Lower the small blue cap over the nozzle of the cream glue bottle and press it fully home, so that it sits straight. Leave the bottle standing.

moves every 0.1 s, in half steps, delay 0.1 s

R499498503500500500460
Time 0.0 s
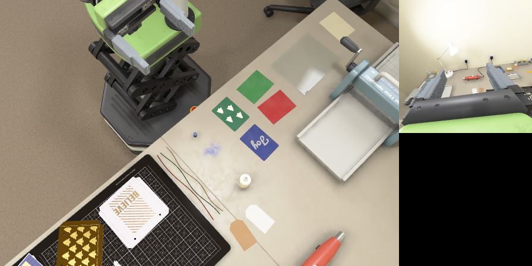C570 R491619333572511431431500428094e445584423

R499516507504500503460
R499542514509500509460
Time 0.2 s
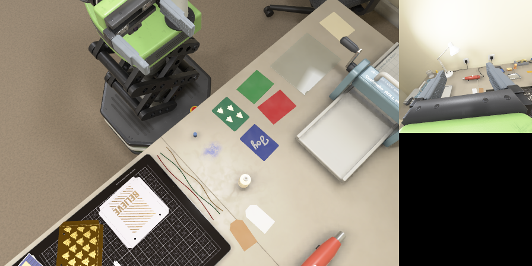C570 R491620333572512432431500428094e445584423

R498572522515502515500
R498594526520502519460
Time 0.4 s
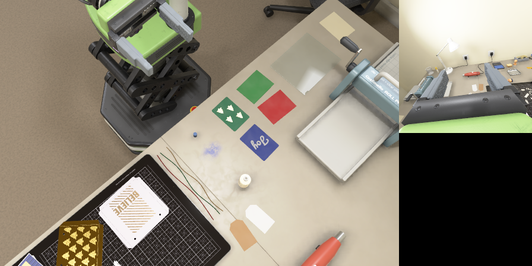C570 R491628335571519432431501428071e445584423

R498606529521502522460
R497610527524502523472
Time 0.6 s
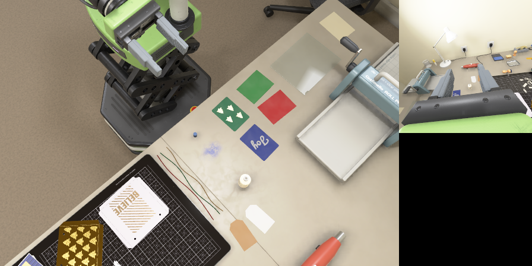C570 R490639338568530433430501429042e445584422

R498610526525502525500
R498610526525502525500
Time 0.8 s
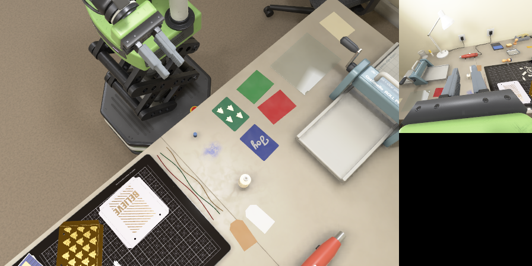C570 R490649340566539435429501429029e445584421

R500610525524502523500
R498608522524504523500
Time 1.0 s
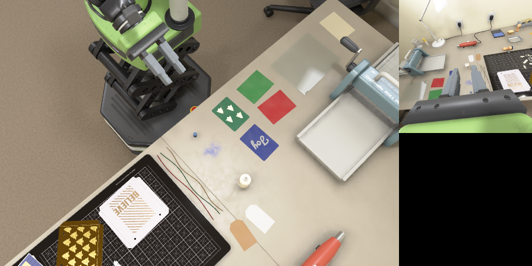C570 R490661342561550439429501430029e446584418

R500608521524504523500
R502608517524502523500
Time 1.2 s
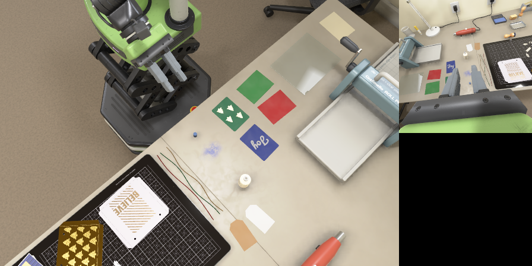C570 R491676344554563444428501431029e447586410

R503608514524502523500
R504608511524502523500
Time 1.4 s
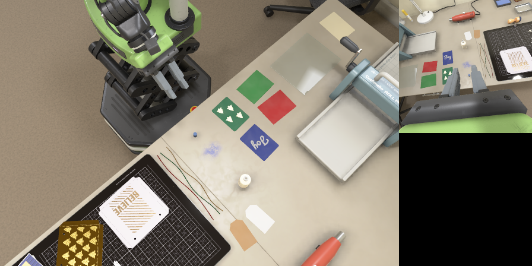C570 R491685345550570449427501431029e448588406

R506602506522502524500
R507594501522502524500
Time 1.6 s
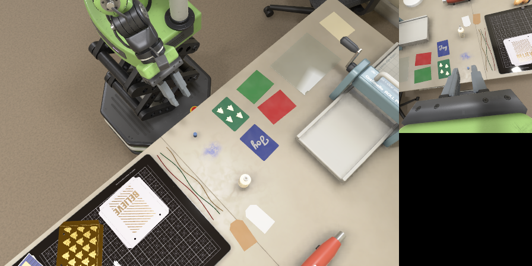C570 R492697346543578455427501432029e451591397

R508576498521502522500
R505552497516504516500
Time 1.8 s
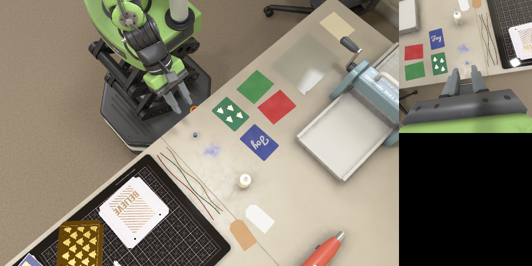C570 R493707346536585462426501432029e456596389

R502528499510502510500
R501510502
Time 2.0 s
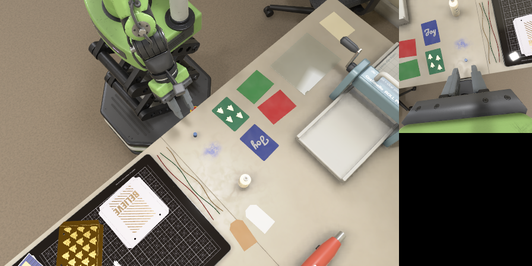C570 R493713345530589467426500433029e461600385

hold
hold
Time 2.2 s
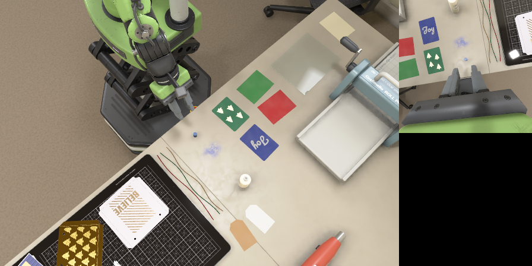C570 R493713345530590467426500433029e461600384

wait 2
R499496503
hold
R499496503
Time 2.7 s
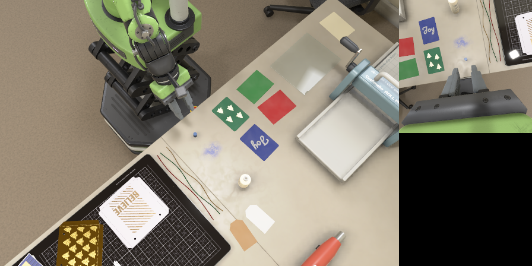C570 R493713345530590467426500433029e461600385

hold
hold
R501502502
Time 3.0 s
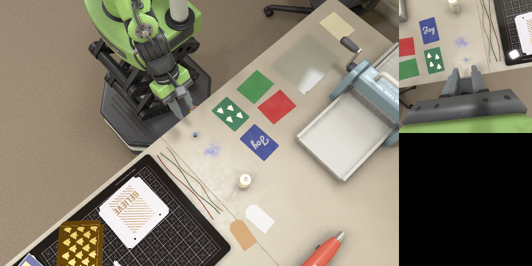C570 R493713345530590467426500433029e461600385

R511520492e520518482
R521542480
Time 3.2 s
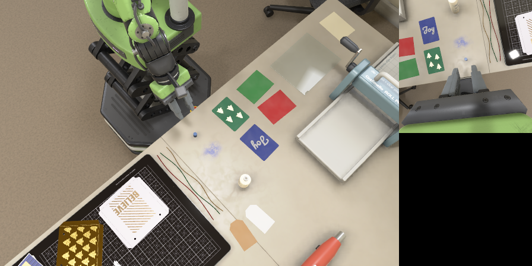C570 R494715345530590467426500433029e463602383

R529564470
R528578468
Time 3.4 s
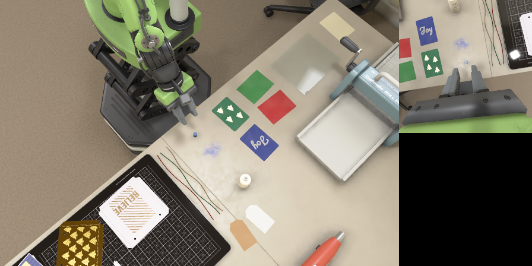C570 R497722341530590467426500433029e466608377

R521576477
R512562489
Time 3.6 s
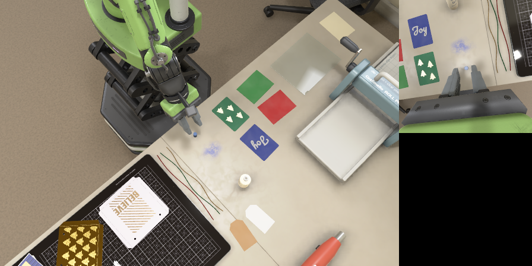C570 R500731338530590468426500433029e469616371

R505540497
R503522501
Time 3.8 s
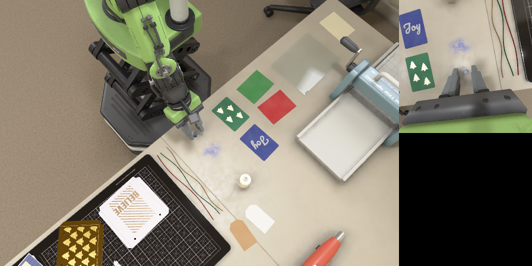C570 R501736338530590467426500433029e470620368

hold
R499500503
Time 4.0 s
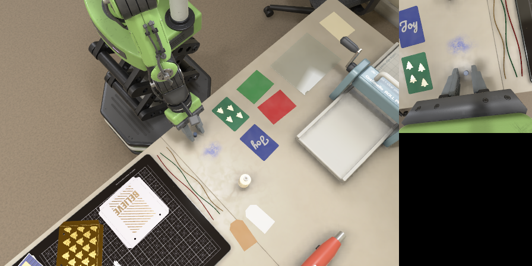C570 R501737338530590467426500433029e471621368

hold
hold
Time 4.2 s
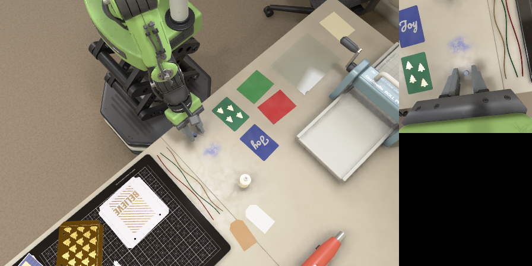C570 R501737338530590467426500433029e471621368

R498498501500500500471
hold
hold
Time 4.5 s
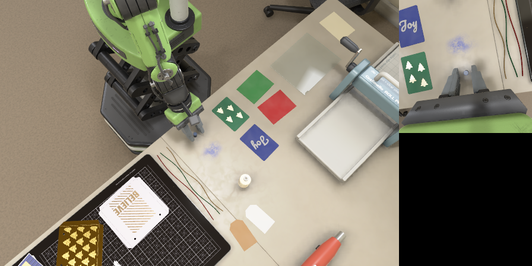C570 R501737338530590467426500433029e471621367

R501496502
hold
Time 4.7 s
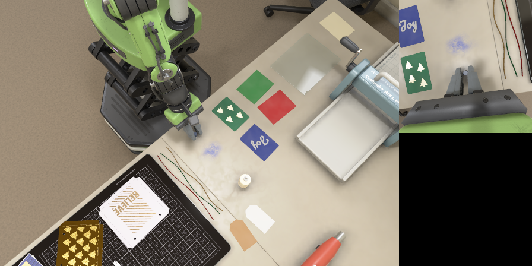C570 R501737337530590467426500433011e471621367

hold
R501494502
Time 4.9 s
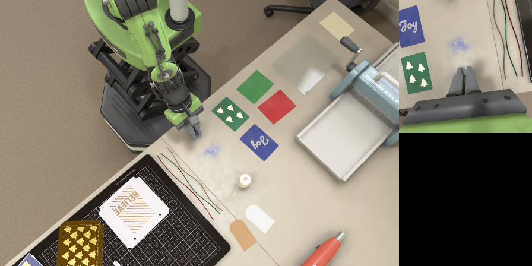C570 R501737337530590467426500433010e471621368

R502478499
R506458494
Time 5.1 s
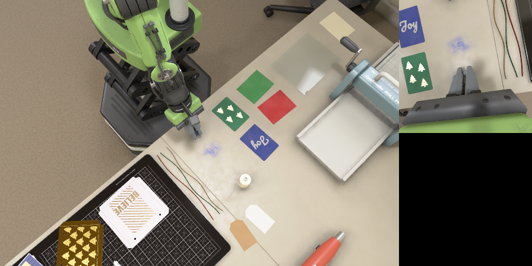C570 R501737337530590467426500433010e471621368

R520442482
R538432465
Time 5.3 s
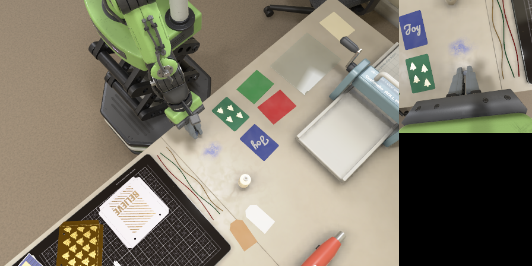C570 R501733337530590467426500433010e470618370

R554438450
R564450438
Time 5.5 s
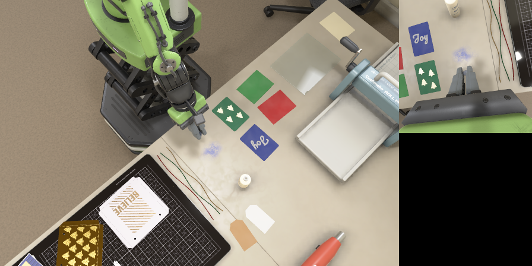C570 R507724332530590467426500433010e471613374

R569462430
R571468429
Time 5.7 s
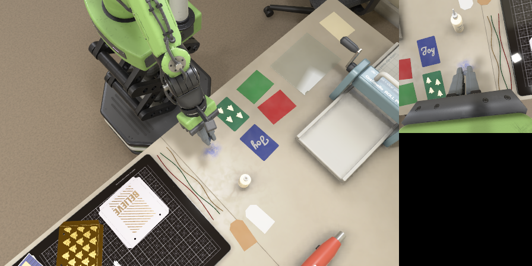C570 R512720326530590468426500433010e472613374

R569476435
R565484439
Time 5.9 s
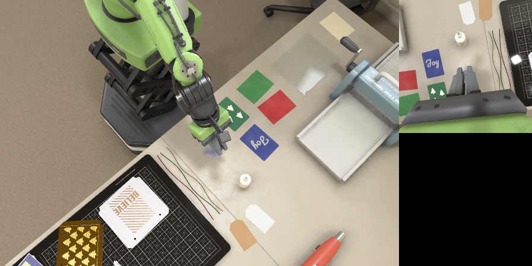C570 R522717316530590468426500433010e477619372

R551490451
R534492466e514536483
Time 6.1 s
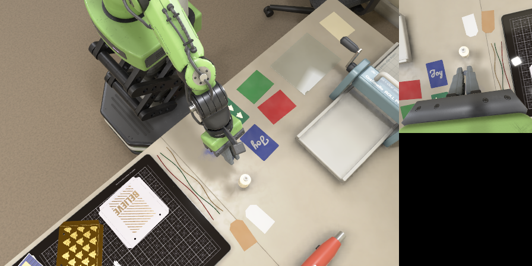C570 R529716310530590468426501433010e480624370

R516492484e503520489
hold
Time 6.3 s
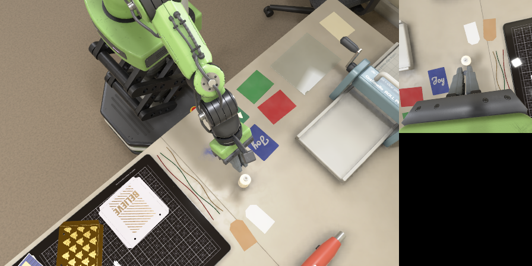C570 R531715307530590468426500433010e480625369

hold
hold
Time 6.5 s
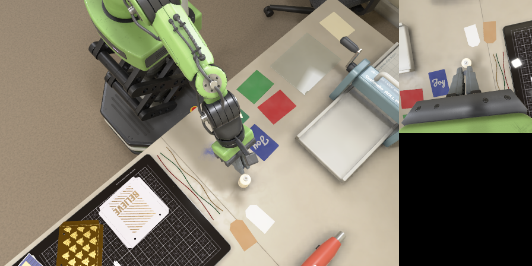C570 R532715307530590467426500433010e480626369

R511498487
R521498472e512538484
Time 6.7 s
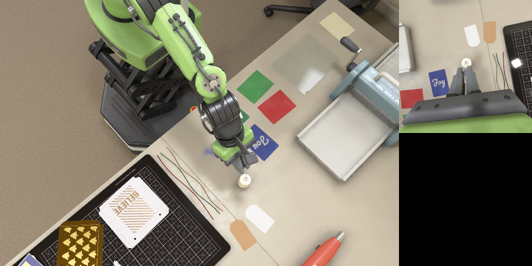C570 R532715306530590467426500433010e481627368

R521504475e509540484
R510506485e508530489
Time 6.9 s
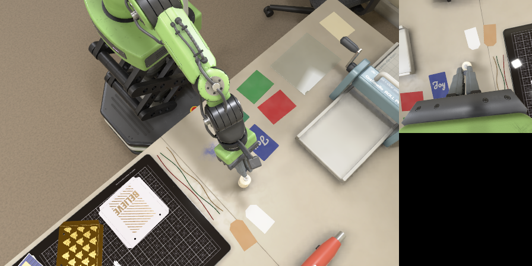C570 R534715304530590468426500433010e481630367

R504508495e503520494
R501506502e501514493
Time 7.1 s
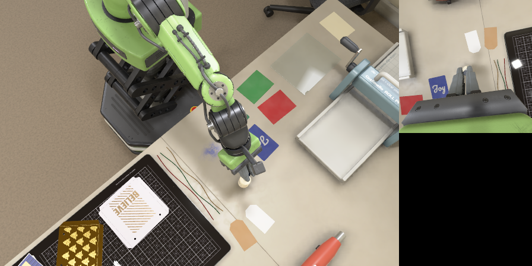C570 R536716301530590467426500433010e482634366

R499508503
R498512501
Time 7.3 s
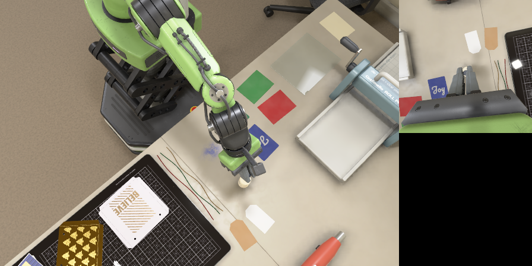C570 R536717301530590467426500433010e482634365

R499514503
R499514503
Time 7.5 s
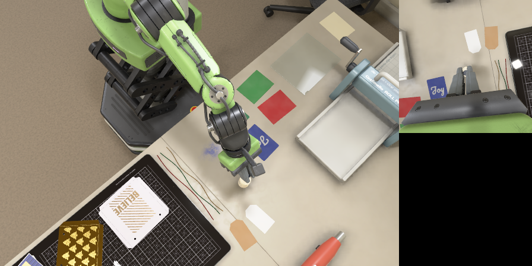C570 R536719301530590467426500433010e482635365

R499516503
R499516503
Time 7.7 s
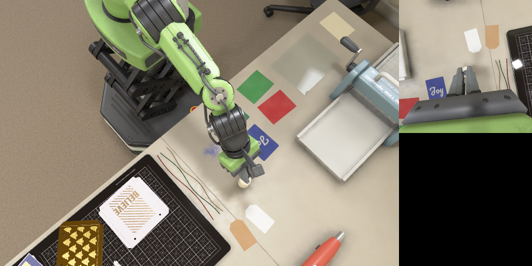C570 R536721301530590467426500433010e482636364

R497516504
R499516503
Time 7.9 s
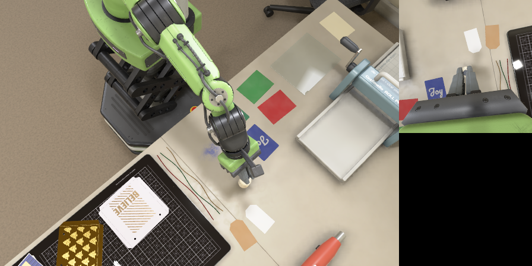C570 R536721301530589467426500433010e482636364

R499516503
hold
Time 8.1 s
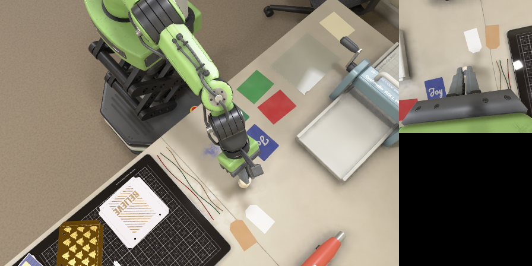C570 R536721301531589466426500433010e482637364

hold
R499508503
R499498503
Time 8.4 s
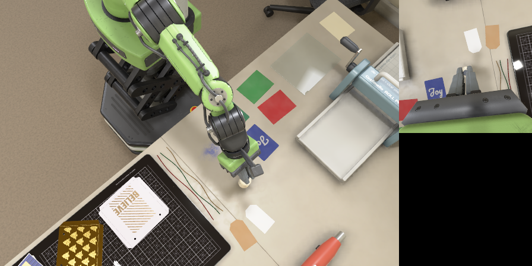C570 R536721301531589466426500433010e482637364

R499492503501500502500
R499486503
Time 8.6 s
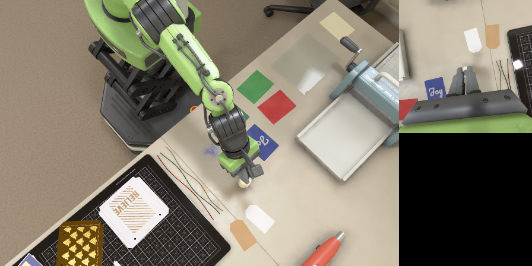C570 R536721301530590467426500433010e482637364

R497486504
hold
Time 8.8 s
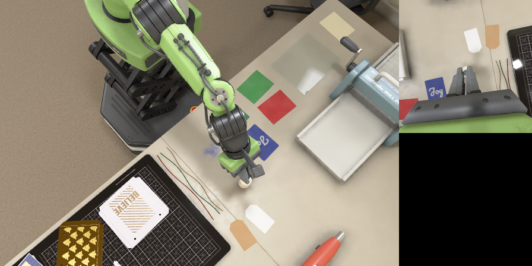C570 R536720301530590467426500433010e482636365

hold
R501496502
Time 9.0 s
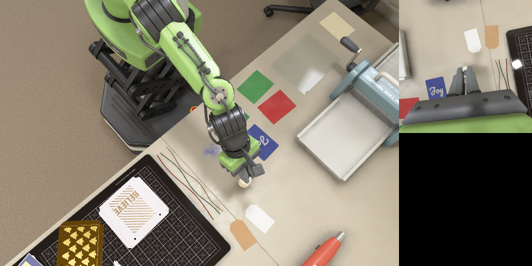C570 R536720301530590467426500433010e482635365

hold
hold
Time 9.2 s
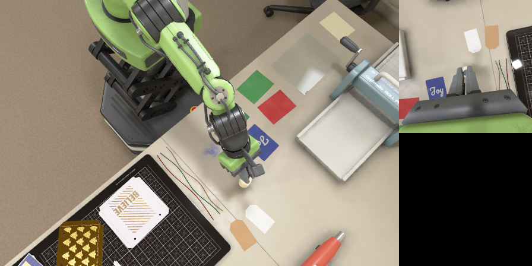C570 R536720301530590467426500433010e482635365

hold
R498502501
R498506501
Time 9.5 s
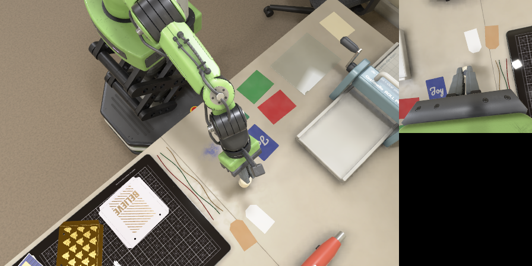C570 R536720301530590467426500433010e482635365

R499508503
R499504503
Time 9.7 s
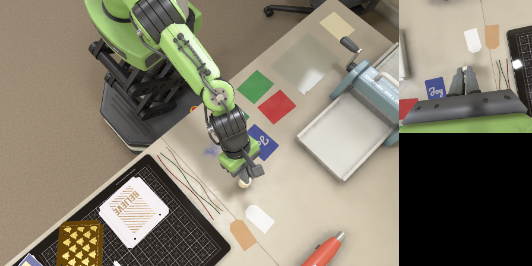C570 R536721301530590467426500433010e482636365

hold
R499500503
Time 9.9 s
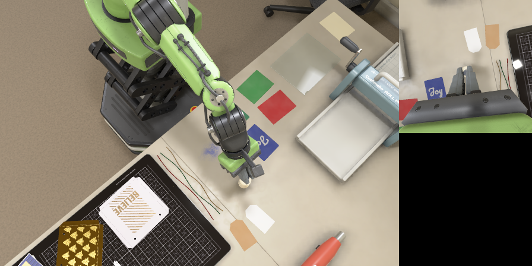C570 R536721301530590467426500433010e482636364

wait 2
R499500503500500500540
R499500503500500500540
R499500503500500500540
R499500503500500500540
R499500503500500500540
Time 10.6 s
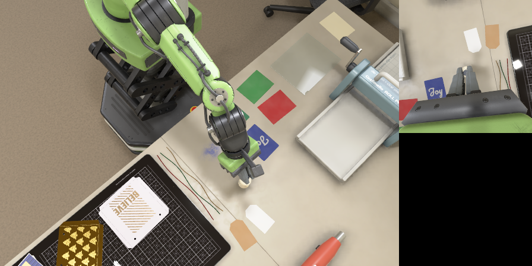C570 R536721301530589467426500433014e482637364

R499498503500500500535
hold
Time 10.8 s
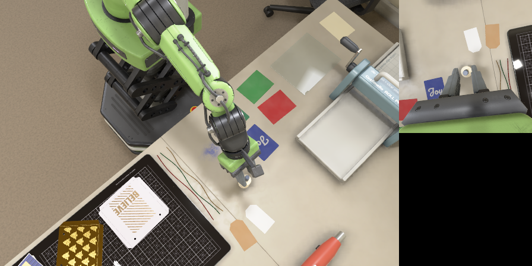C570 R536722301530590467426500433043e482637364

hold
hold
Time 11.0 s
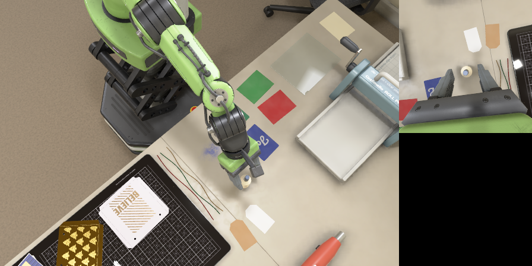C570 R536722301530590467426500433057e482637364

hold
R497488504
R495474507
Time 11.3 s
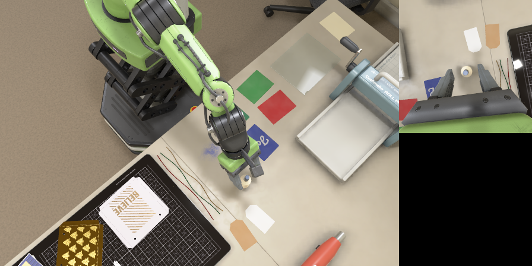C570 R536721301530590467426500433057e482636364

R488454516
R480434522
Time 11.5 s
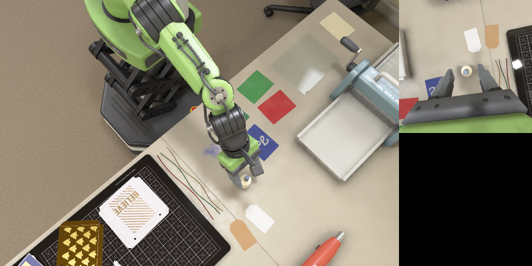C570 R535719302530590467426500433057e481634365

R473426531
R469426535
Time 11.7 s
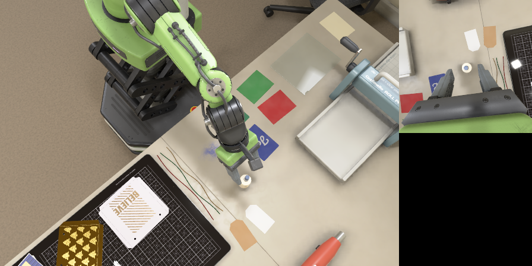C570 R534713304530589467426500433057e479628367

R471434534
R474450528
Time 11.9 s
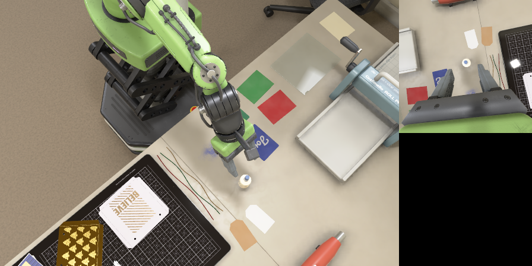C570 R529703308530589466426500433057e473617371

R484468520
hold
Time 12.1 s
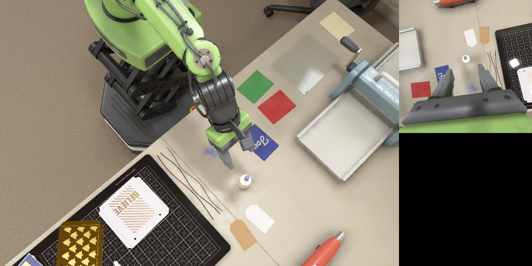C570 R527699311530589466426500433057e471614373

hold
hold
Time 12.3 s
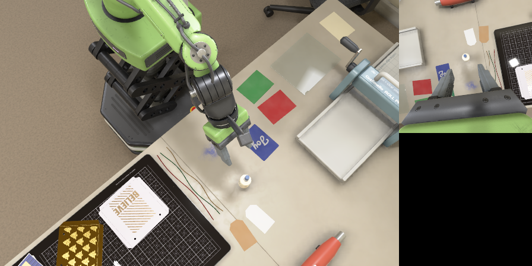C570 R527698312530589467426500433057e471614374

hold
hold
